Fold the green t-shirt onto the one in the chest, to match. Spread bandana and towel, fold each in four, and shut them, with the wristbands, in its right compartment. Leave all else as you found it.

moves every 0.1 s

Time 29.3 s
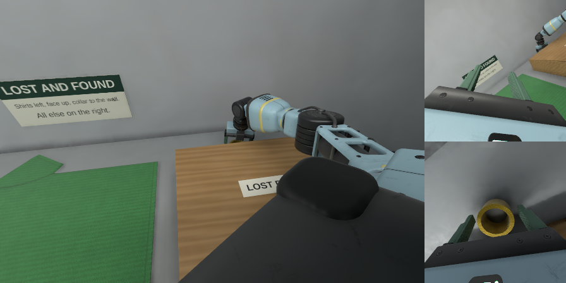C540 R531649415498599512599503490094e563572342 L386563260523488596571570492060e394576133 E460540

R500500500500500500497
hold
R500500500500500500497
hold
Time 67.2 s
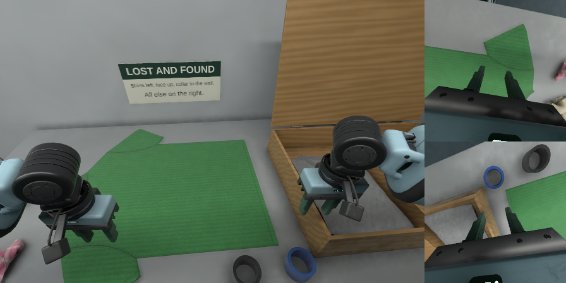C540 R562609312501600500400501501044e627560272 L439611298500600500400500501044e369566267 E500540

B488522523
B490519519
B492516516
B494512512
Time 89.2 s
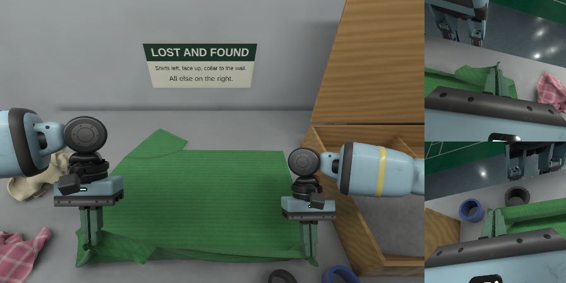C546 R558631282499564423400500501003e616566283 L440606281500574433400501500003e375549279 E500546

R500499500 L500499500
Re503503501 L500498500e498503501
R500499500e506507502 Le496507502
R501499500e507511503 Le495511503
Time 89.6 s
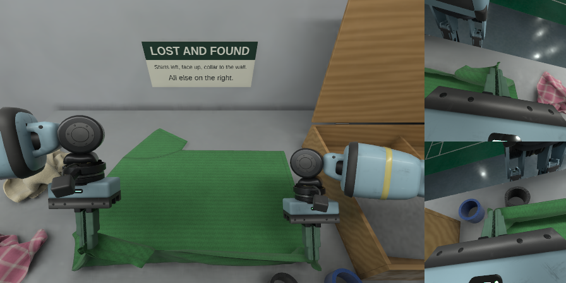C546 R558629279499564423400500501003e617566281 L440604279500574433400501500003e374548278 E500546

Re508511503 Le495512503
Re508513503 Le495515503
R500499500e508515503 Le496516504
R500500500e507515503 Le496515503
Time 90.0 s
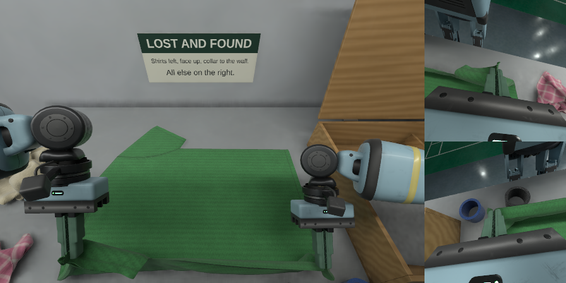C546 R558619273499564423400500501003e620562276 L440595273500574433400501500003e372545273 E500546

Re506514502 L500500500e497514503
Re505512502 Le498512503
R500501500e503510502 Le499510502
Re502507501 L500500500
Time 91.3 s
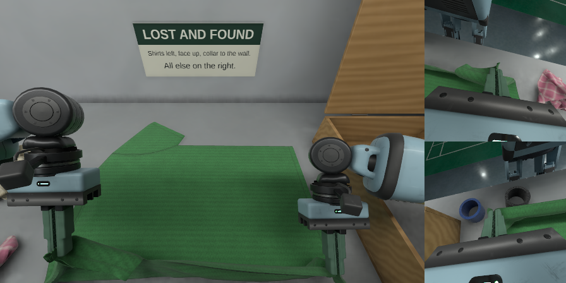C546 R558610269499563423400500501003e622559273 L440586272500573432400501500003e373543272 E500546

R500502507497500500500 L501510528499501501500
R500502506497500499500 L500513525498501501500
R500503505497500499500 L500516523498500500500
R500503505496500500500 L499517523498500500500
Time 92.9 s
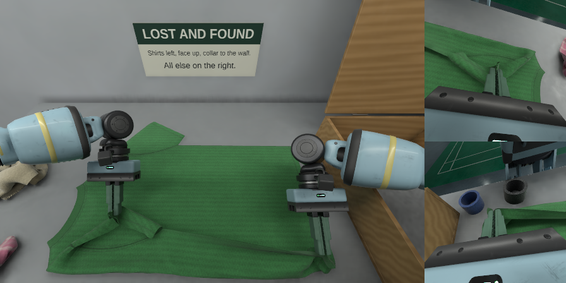C546 R558615278500550414400500500003e614561279 L440618301500568427400500500003e391556286 E500546

hold
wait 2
E500502
E500515
E500535
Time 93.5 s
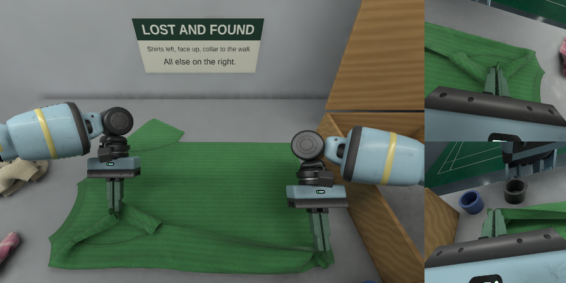C548 R558614278500550414400500500003e614561280 L440617302500569427400500500003e391555287 E500548

E500548
E500541
hold
hold
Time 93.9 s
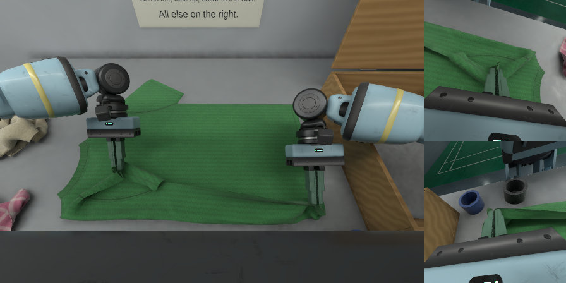C557 R558611281500550414400500500003e614558282 L440614304500569427400500500003e391552289 E500557

hold
hold
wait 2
R499502505 L500502503499500500500
R499504510499500500500e493497506 L499503506
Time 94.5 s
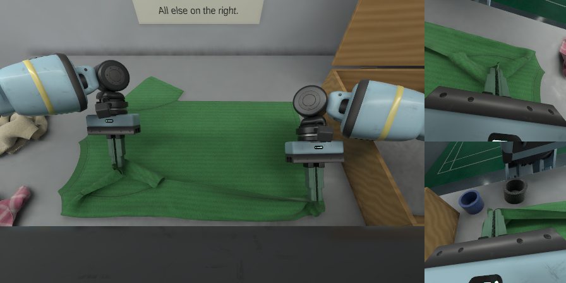C558 R558611282500550414400500500003e613558283 L440614305500568427400500500003e392552290 E500557

R499506512e491495508 L499504507
R499505511500501501500e493496507 L499504507
R500503506
L500500501500501500500
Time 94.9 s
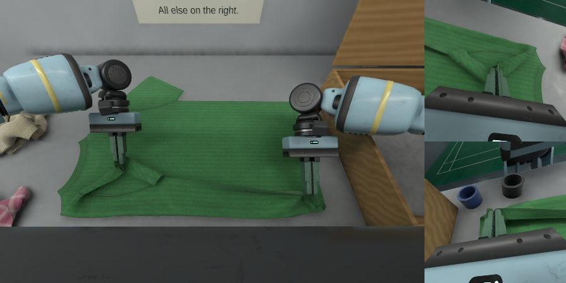C558 R558613285499550413400500501003e610556285 L440615307500568426400500500003e394553290 E500557

hold
hold
L500501500
R500500500500500500510 L500501500500500500510
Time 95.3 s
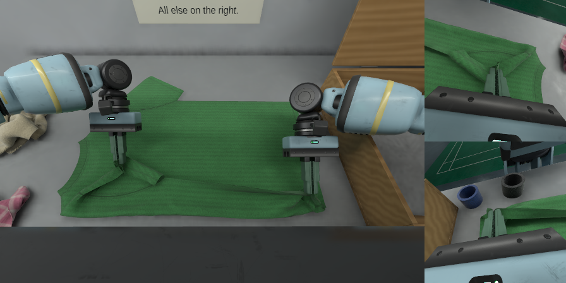C558 R558613286499550413400500501003e611556285 L440615307499568426400500501007e394553291 E500557

hold
R500499501500499499500 L500501501500499501500
R500499505 L501501505
R499500512e492495506 L500501512
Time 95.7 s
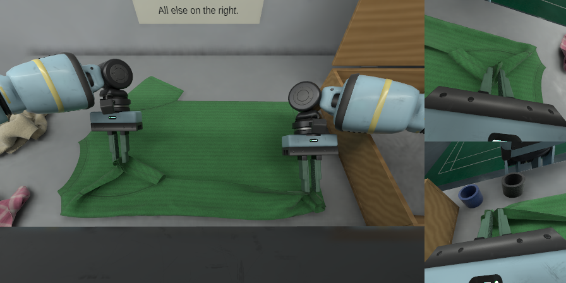C558 R558613287500550413400500500013e610556286 L440616309499568426400499500013e395553291 E500557

R499501516e488492509 L500501517
R499501518e487493509 L500501518
R500502517 L500501517
R500501516e488498508 L500500517
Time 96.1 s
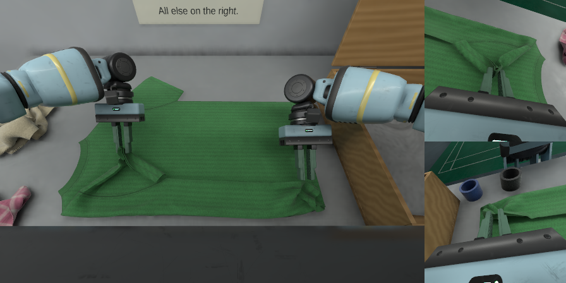C558 R558614294500550413400500500013e604554290 L440617316500568426400499500013e401554294 E500557

R500501516e487494509 L500500517e516498507
R499501517500500500520e486494509 L500500517501500500520e518494509
R500495520505500500500 L500494519504500500500e512489506
R500485522512500500500 L500485521510500500500e501483503
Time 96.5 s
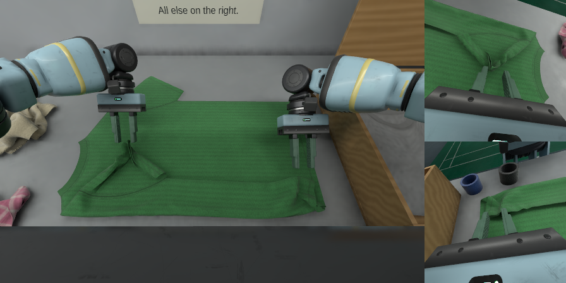C558 R558612303500554416400500500033e599551293 L440614325500571429400500500033e408551297 E500557

R500478524516500500500 L500479522513500500500
R500477524517500500500 L500477522514500500500
R499484519513500500500 L499483517510500500500
R499493509506500500500 L500492508505500500500
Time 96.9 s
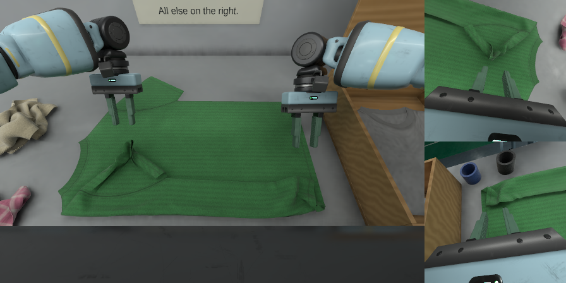C557 R558604312500571429400501500033e602542293 L440606333500582442400500500033e406544298 E500557

hold
L500500500
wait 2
L499502490505500500475
L499503479511501500500
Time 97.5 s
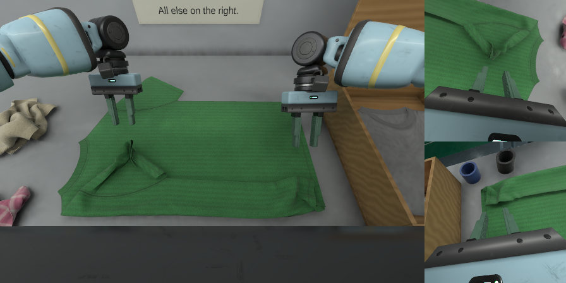C558 R558604312500571429400500500033e602542293 L440607332500583444400500500033e402543296 E500557

R500499499 L498503473515501500500
L499503471516500500500e460487475
L500503470517500500500
L500503469517500500500
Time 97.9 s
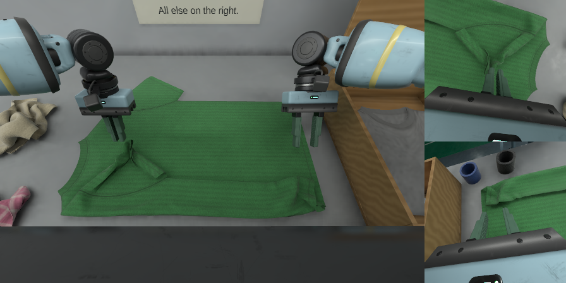C558 R558603312500571429400500500033e602541292 L439608319499595467400499501007e385537286 E500557

L500507471516500499500
L500514476515500499500
L500519479513500500500
L500519480513501500500
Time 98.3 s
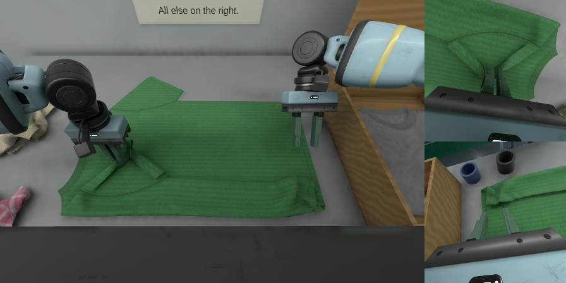C558 R558603312500571429400500500033e602541293 L439613308500600490400500500007e374539276 E500557

L501517484510501500500
L501515492505500500500
L500513499e501504501
L500513500e503503503
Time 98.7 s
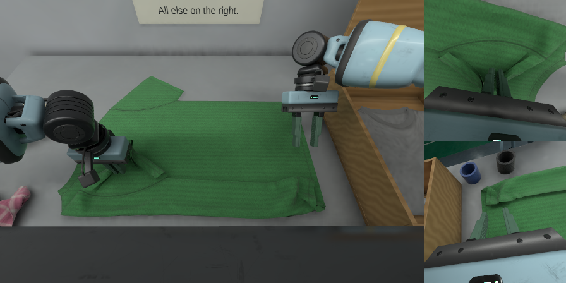C558 R558603312500571429400500500033e602541293 L439620304500600500400500501007e372542273 E500557

L500509504500500500515e504502504
L499504509
L500500514500500500528
L500500515
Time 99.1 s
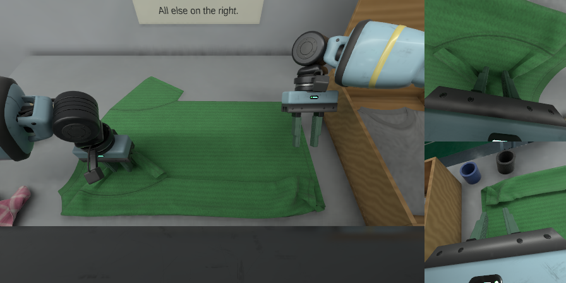C558 R558604312500571429400501500033e602542293 L439623307500600500400500501036e374542275 E500557

L500500515500500500517
L500500514
L500500515500500500517
L500500515
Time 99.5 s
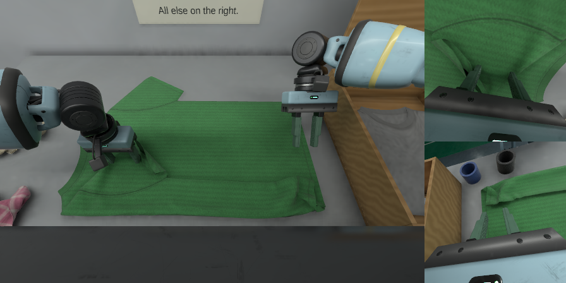C558 R558604312500571429400501500033e602542293 L439623313500600500400500501060e376542278 E500557

L500500515500500500516
L500500514
L500500514500500500517
L499500515e506497506
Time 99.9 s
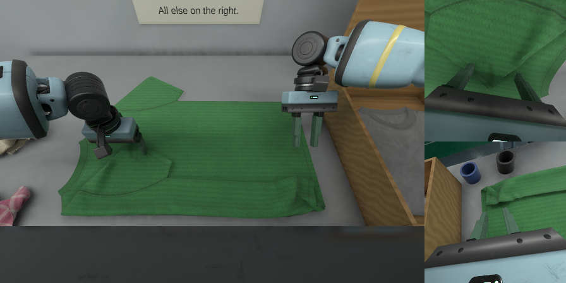C558 R558604312500571429400501500033e602542293 L439623320500600499400500501097e378543280 E500557

L500500515500500500513
L500500515
L500501514
L500500514
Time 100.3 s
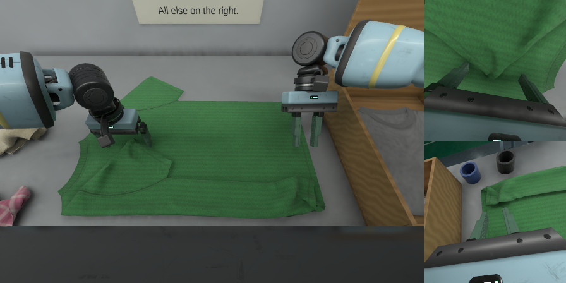C558 R558604312500571429400501500033e602542293 L439623327500600499400500501110e381542283 E500557

L500500515
L500500515
L500491516500500500460
L500476519500500500460
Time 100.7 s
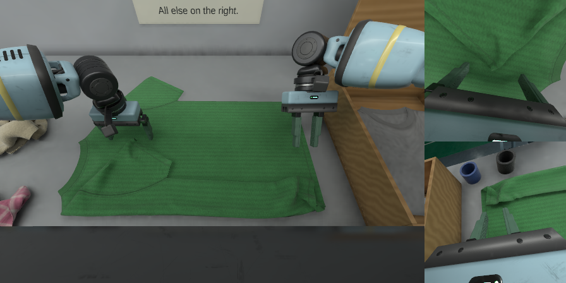C558 R558604312500571429400501500033e602542292 L440623332500600499400500501109e384543285 E500557

L500465522501500500464e507483506
L500462522
L500471516
L500486507
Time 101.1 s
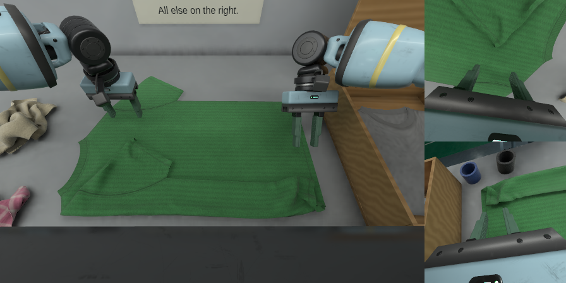C558 R558603312500571429400501500033e602541292 L439608342500600500400500501066e387536287 E500557

L500497502
hold
hold
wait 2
R494499509503506498503 L494499504500507500465
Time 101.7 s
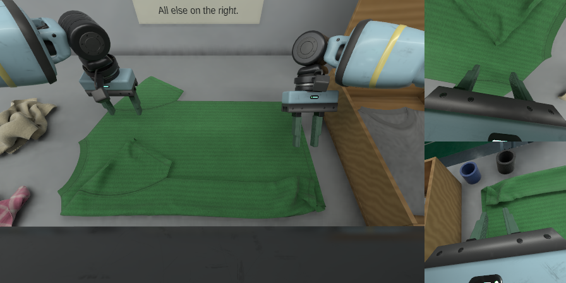C558 R558603312500571429400500500033e602541292 L440606343500600500400500501066e387536287 E500557

R489498518507513495500 L487498508500514500500
R487497521508515494500 L484497509500516500500
R487498521508515494500 L485497509500516500500
R487498520508515494500e493490503 L486497510500516500500
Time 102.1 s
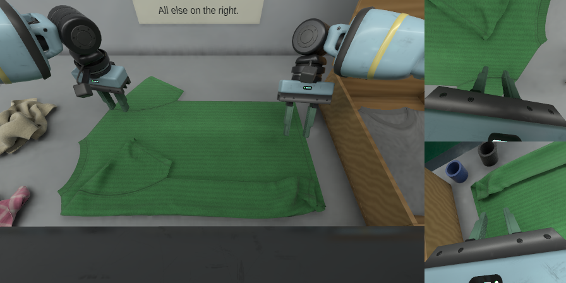C558 R553602321492578438403508521036e600540294 L434605346500600500403500523031e386536287 E500557

R488497521508515494500 L486497509500516500500
R488497521508515494500 L485497509500516500500
R488498521508515494500 L485497509500516500500
R488497521509515494500 L485497510500516500500e501497501
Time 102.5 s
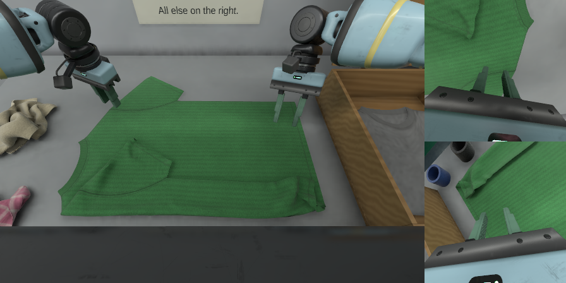C558 R548602329488585448410512542036e596536295 L428604350500600500410500543031e386537286 E500557

R488497521509515494500 L485497509500516500500
R489498521508515494500 L486497509500516500500
R489498521508515494500 L486497509500516500500
R489497522508515494500 L486497510500516500500
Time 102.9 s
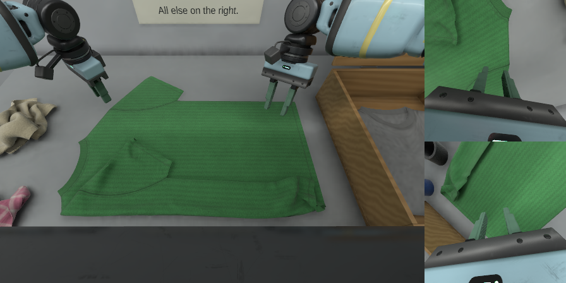C558 R543600339486592464425514565036e592533297 L421602355500600499425501566031e386536287 E500557

R489497522508515494500e488491503 L485497510500516500500
R489497521508515494500e486490504 L485497509500516500500
R489497521508515494500 L486497509501516500500
R489497521508515494500 L486497509501516500500
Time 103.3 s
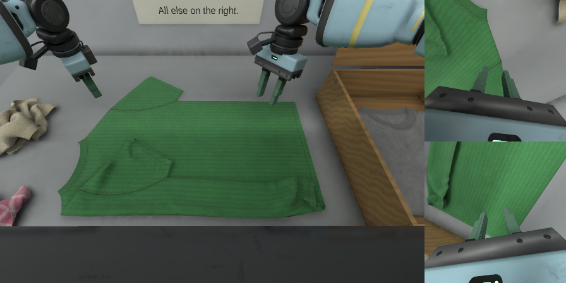C558 R539599348488597477441512580036e586530298 L415601358500600499441501581031e387537287 E500557

R490497522508515494500 L486497509500515500500
R490496522509515494500 L486497509500516500500
R490497521509515494500 L485498509500516500500
R490496521508515494500 L485497509500516501500
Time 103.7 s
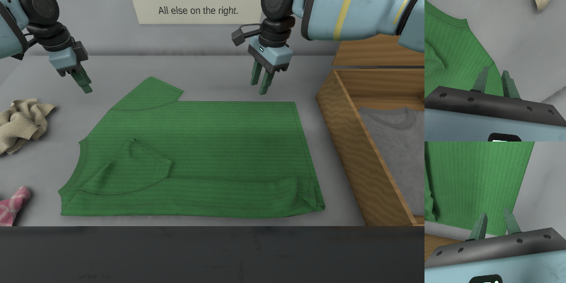C558 R534597359495600493465505594036e579528300 L408600363501600500465501594031e388537288 E500557

R491497520507514494500 L486497509500515500500
R494498512505509496500 L492498506500509500500
hold
hold
